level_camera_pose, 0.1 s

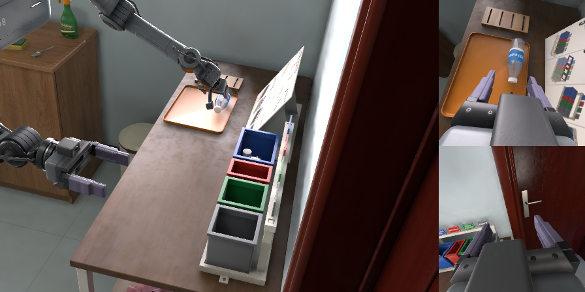R -162 629 733, 96 4 -28, -28 0 -96, 94. L 65 900 1565, 17 71 68, 97 1 -25, 71. Base. Camera 1797, 5 59 80, 100 -9 0
R460657433596504472472500404094 L516725641517571568597501475071 B500500500

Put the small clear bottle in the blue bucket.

R459657433 L518727645518571568597500475071
